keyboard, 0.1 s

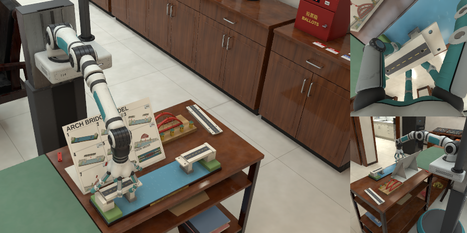R -154 1211 1190, 0 100 0, 60 0 -80, 64, tips 0 -40 146, 111 -36 130, 24 32 146, -23 32 146, -107 -35 134. Base. Camera 1310, 3 58 81, 100 -5 0

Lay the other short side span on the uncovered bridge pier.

> x15
